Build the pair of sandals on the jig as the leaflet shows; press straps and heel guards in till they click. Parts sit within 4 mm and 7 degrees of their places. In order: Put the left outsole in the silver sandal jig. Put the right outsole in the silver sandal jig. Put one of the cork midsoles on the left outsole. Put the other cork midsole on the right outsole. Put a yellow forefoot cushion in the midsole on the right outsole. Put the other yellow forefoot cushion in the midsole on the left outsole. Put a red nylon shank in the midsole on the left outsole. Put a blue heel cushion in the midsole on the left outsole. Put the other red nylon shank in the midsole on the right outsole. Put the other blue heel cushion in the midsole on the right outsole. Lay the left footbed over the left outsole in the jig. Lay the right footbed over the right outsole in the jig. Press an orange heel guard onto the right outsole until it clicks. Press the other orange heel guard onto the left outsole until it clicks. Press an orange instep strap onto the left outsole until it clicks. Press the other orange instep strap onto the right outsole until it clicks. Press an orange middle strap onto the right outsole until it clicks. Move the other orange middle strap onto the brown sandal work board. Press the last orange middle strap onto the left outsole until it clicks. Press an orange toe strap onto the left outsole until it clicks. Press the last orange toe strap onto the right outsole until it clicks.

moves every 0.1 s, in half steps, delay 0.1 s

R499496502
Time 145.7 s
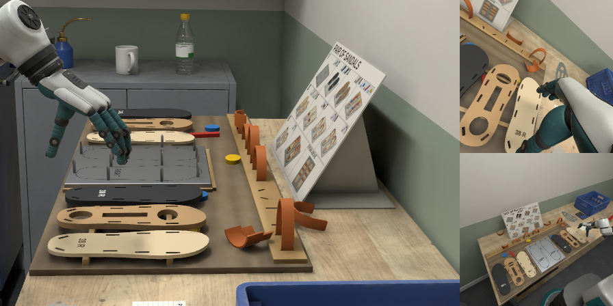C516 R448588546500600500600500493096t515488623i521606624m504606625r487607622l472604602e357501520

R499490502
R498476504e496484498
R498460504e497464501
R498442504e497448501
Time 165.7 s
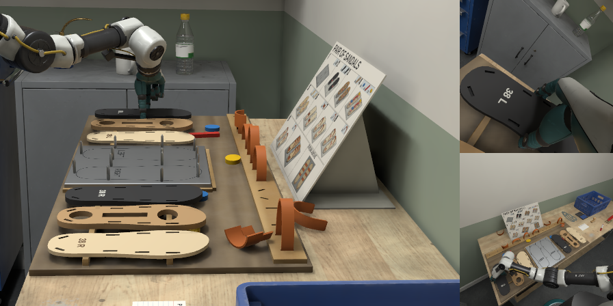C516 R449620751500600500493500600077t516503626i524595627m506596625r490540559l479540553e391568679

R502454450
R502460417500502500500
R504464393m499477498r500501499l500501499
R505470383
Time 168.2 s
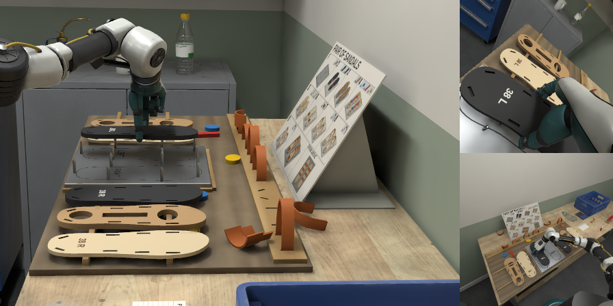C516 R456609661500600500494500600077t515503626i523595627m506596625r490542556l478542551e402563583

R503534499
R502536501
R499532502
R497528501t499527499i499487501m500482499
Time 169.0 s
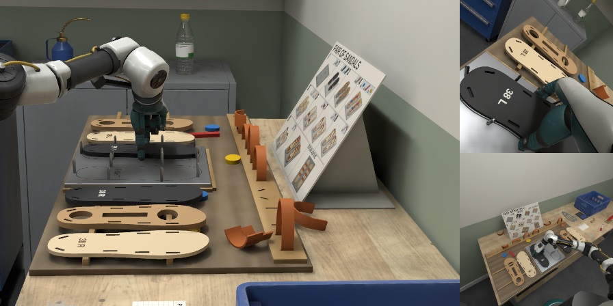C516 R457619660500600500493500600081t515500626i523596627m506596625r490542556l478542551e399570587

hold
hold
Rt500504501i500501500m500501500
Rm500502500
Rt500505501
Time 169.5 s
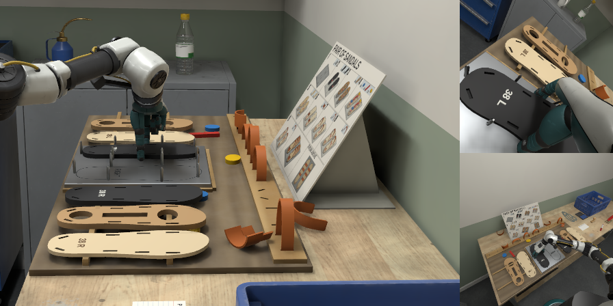C516 R457619660500600501493499600086t515497625i523597627m506598625r490542556l478542551e399570587

Rt500506501
hold
Rt500499499i500502499m500508500r500498502l500499501
Rt500494498i501505498m500510500r500498506l501498505
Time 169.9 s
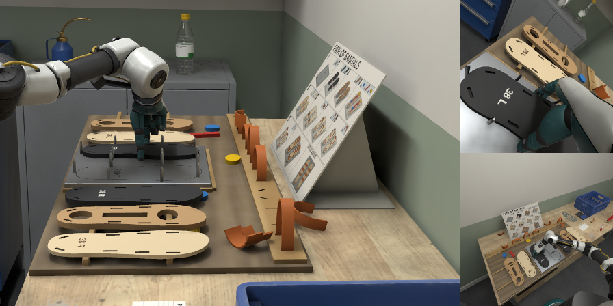C516 R457619660500600500493500600086t515498626i523599626m506600625r490542556l478542551e399570587

Rt500492498i501507498m500510500r500500505l500498504
R499498502t500491498i501509497m500504500r500500504l501499506
Ri500507498m500499500
Ri500502499m500497500r500500502l501500504
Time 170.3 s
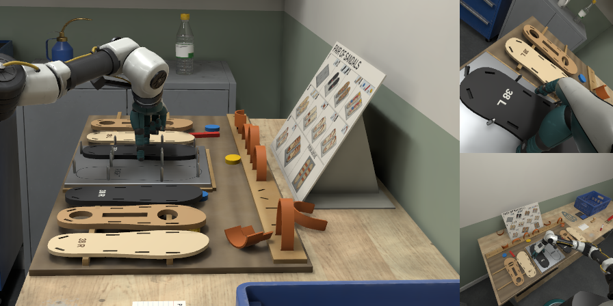C516 R457620660500600500493500600096t515490624i524604625m506609625r490541561l478540555e399570587

Rr500500502l500500502
Rm500497500r500500502
Rr500500502
Rr500500502
Rm501498500
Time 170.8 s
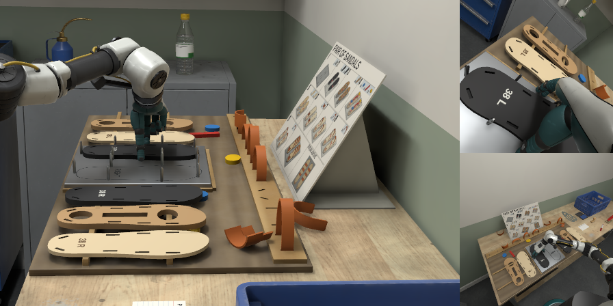C516 R457620660500600500493500600096t515488623i524606624m506606625r490541565l478539559e399571588

Rr500499501
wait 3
R499498502
Rm500500501
hold
R499498502m499501501
R499498502m499501500
hold
R500496500i500497501
R503480495498498499500t500508502i499493502m499497500r500500499
R508462484t500519504i499488503m500491501r500500497l501500498
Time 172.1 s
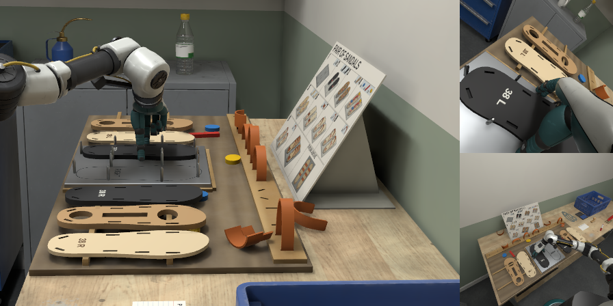C516 R457619660500600501493499600096t515488623i524605624m507606626r490540566l478539559e399571588

R519450465497494501500t500531504i499485503m500483500
R528450447496490503500t500496499i500504499m500501499r500500501l501500501
R529460445496490503500m500506499l500500502
R522474455497492501500
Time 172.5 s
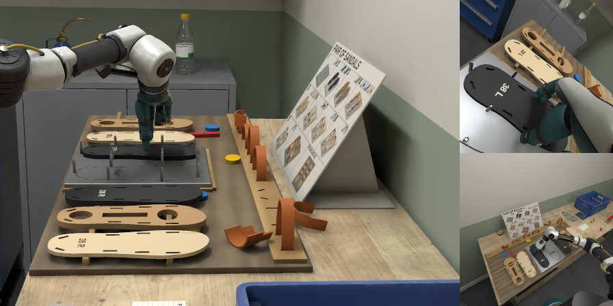C516 R461612654500600499489501599069t515510627i523593627m506594626r490540564l479539558e403562584

R510488474497494501500
hold
hold
hold
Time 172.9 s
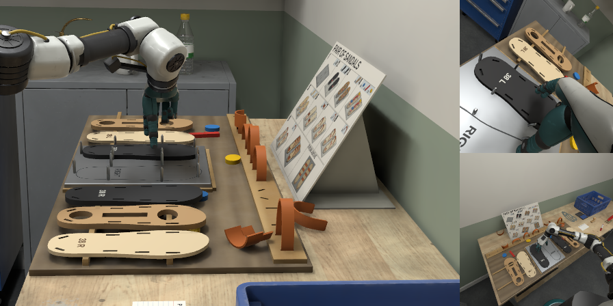C516 R464609648499600498485502599096t515492624i523603625m506602625r490540566l479539560e405557582

B497499495
B490496481
B480492463
B473489451
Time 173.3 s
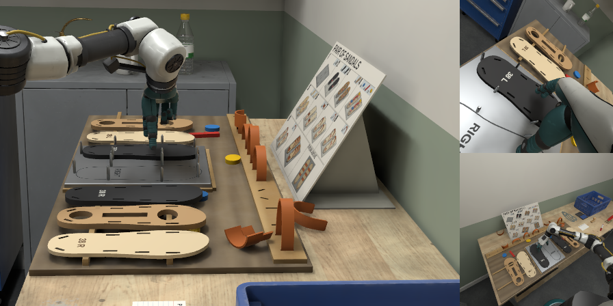C516 R464609644499600497487503599096t515491624i523603625m506602625r490540566l479539560e402557579

B472489449
B477491457
B486494475
hold
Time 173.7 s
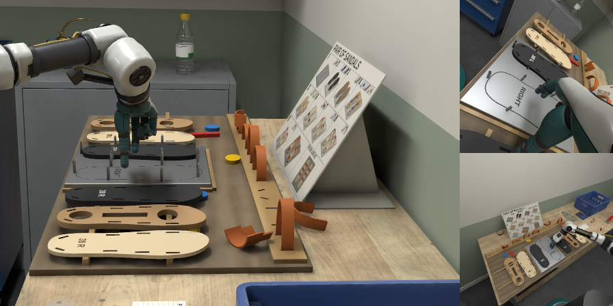C516 R454609611499600498500502600096t515491624i523603625m506602625r490540566l479539560e386557557

hold
hold
R501498498
hold
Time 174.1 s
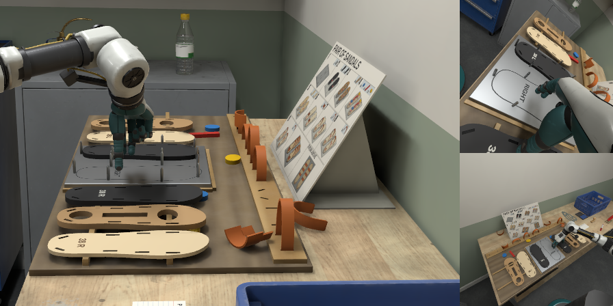C516 R454609610498600497502503600096t515491624i523603625m506602625r490540566l479539560e384558555

hold
hold
hold
hold
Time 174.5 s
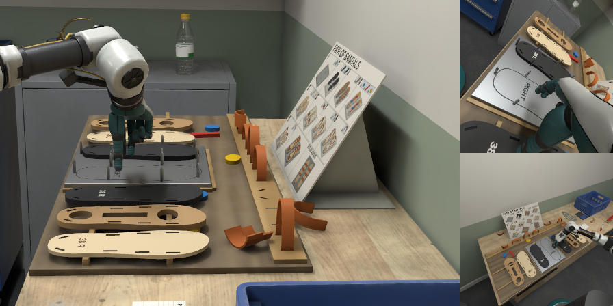C516 R453609609498600498502502600096t515491624i523603625m506602625r490540566l479539560e384557555

hold
R499498497
R505496480501498498500
R512496457501494498500
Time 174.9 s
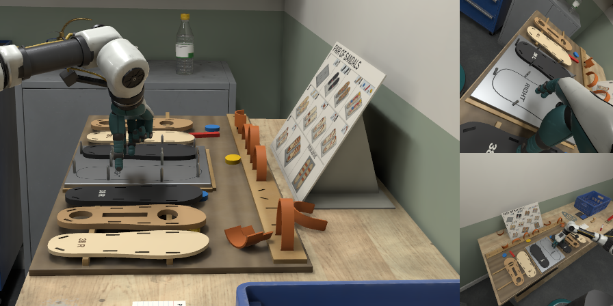C516 R453609609498600498502503600096t515491624i523603625m506602625r490540566l479539560e384557555

R520494434503490499500
R523496424503488499500
R520496434503490499500
R513496451501494498500
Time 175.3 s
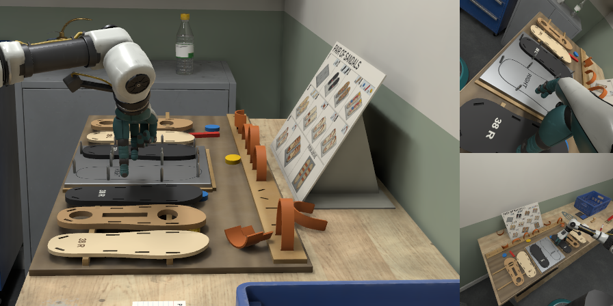C516 R457609598499600499496501600096t515491624i523603625m506602625r490540566l479539560e385554554

R506496474501496498500
hold
hold
hold
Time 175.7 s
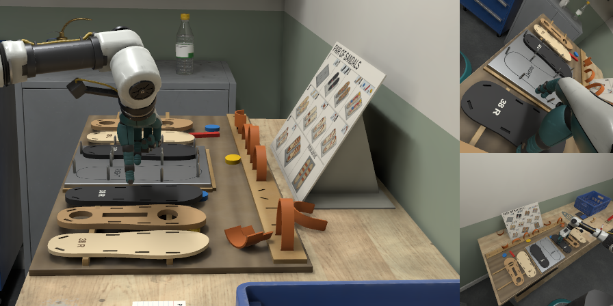C516 R460609591500600500493500600096t515491624i523603625m506602625r490540566l479539560e386553554

hold
R497520501
R496540500
R495552502
R497544501
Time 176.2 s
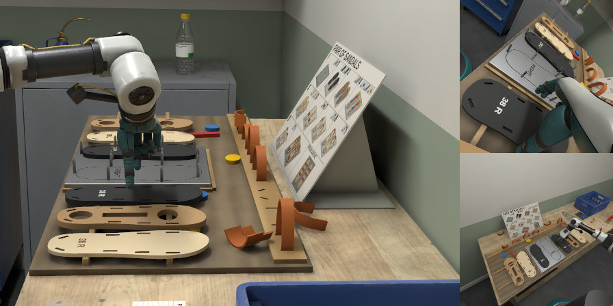C516 R459613591500600500493500600096t515491624i523603625m506602625r490540566l479539560e386555556

R496534503
R496526503500500500500
R496514503
hold
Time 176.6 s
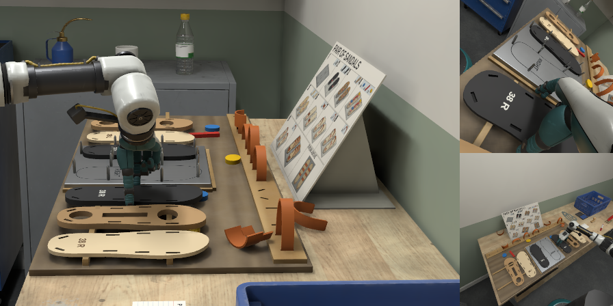C516 R459620591500600500493500600096t515491624i523603625m506602625r490540566l479539560e386560559

hold
Rt500507500i500493500m500494500
Rt500513500i500487500m500488500
Rt500512500i500488500m500488500
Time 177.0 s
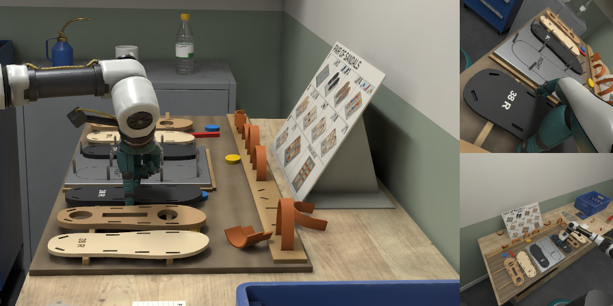C516 R459621592500600500493500600089t515495624i523598625m506599625r490540566l479539560e386561560

Rt500503501i501500500m500499500
Rt500519502i500494502m500492500r500501498l500500498
Rt501536499i499485502m500484499r500500497
Rt502546496i498479501m500478498l501500497
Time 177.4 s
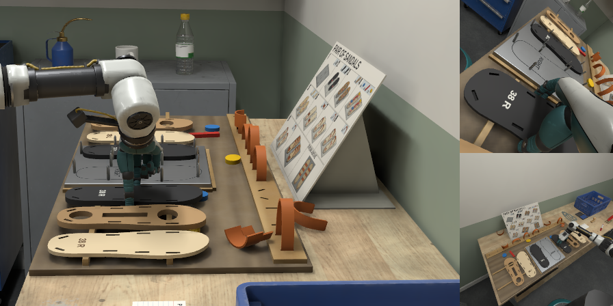C516 R459621591500600500493500600081t515499625i524594626m506596625r490540565l478540559e386561560

Rr500500497
Rt502543494i499478499m499477497r500500497l501501498
Rl501501498
Rr500500497l500500498
Rl500500498
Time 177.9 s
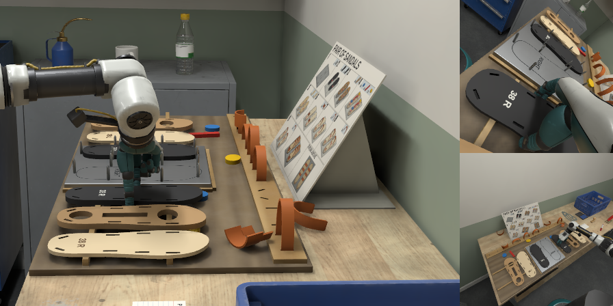C516 R459621591500600500493500600074t515503625i524591626m506594625r490540561l479540555e386561560

R499488502
R499470502r500501497l500501498
R498446513
R497428530500502500500
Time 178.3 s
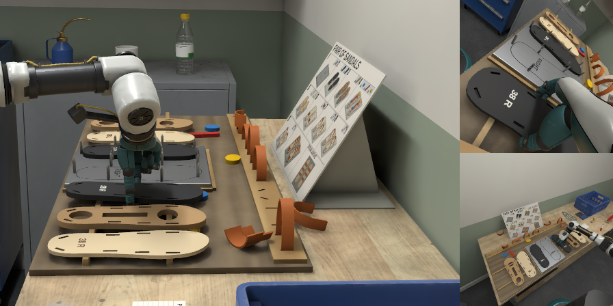C516 R459619592500600500493500600074t516503625i524591626m506594625r490541558l478541553e386560559

R496426556r500501499l500501498
R497436581
R497454598
R497470607i498480500r499502499
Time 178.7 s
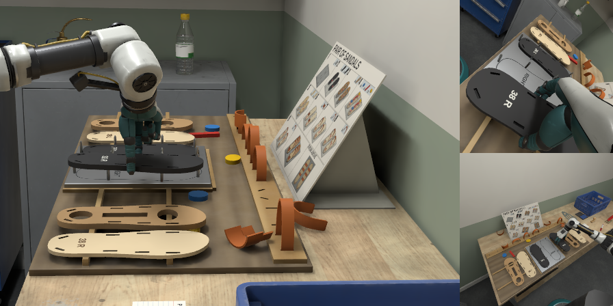C516 R459607603500600500494500600074t516504625i524591626m506594625r490542556l478542551e387557557

R498486606
R497500598
R497514576
R496524549
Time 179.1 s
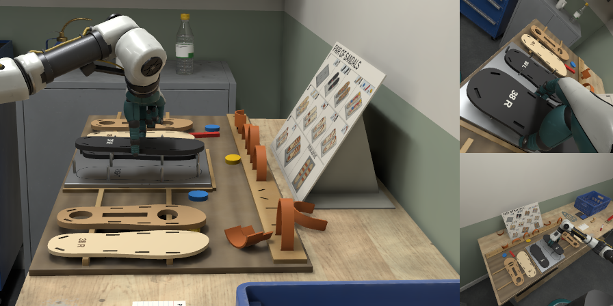C516 R459605622500600500494500600074t516504625i523592626m506594625r489543556l478542550e389567570

R498522523
R497510507
R497500501
hold
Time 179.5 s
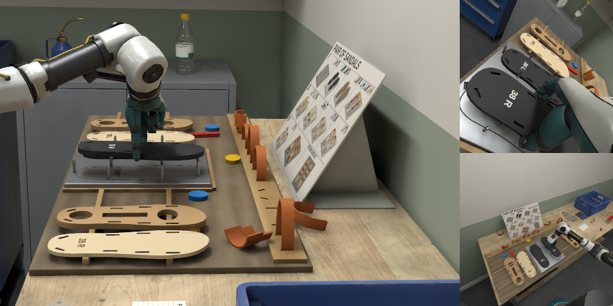C516 R459609627500600500494500600074t516504625i523592626m506594625r489543556l478542550e389572576

hold
hold
Rt500541494m501478498
R496494500
hold
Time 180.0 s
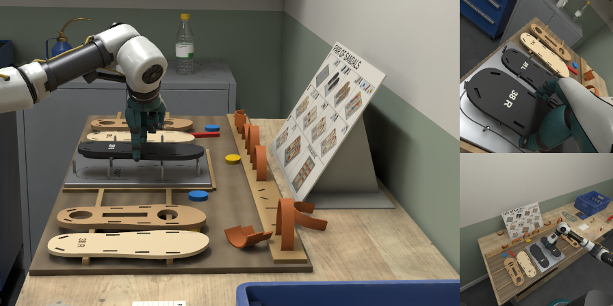C516 R459610627500600500494500600074t515504625i523592626m506594625r489543556l478542550e389572576

hold
hold
R494498499500500496500
R490504497500502491500
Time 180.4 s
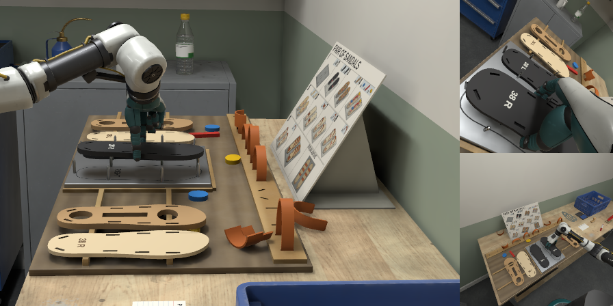C516 R458609627500600500494500600074t514504625i523592626m507594626r489543556l478542550e389572576

R490514497500502491500
R492524498t503540494
R496530500
R497530501
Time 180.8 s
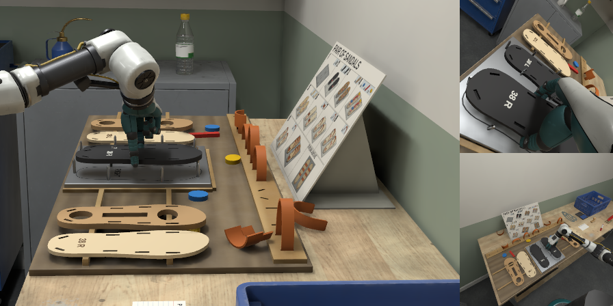C516 R457613626504600500494500600074t514504625i523592626m507594626r489543556l478542550e387573573

R499526502
R497522501t502531497i499484500m499483498
R497512501t501510500i500495500m500494500
Rt500499500i500501500m500501500
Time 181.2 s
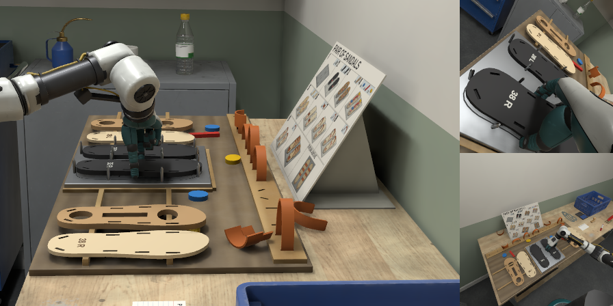C516 R457619626504600500494500600075t515503625i523592626m506594626r489543556l478542550e385575575

Rt499498500i500504500m500503500
R497496501t499497501i500505501m500505500
Rt500494500i500507500m500507500r500498504l500498504
Rt500493499m500506500l500499503
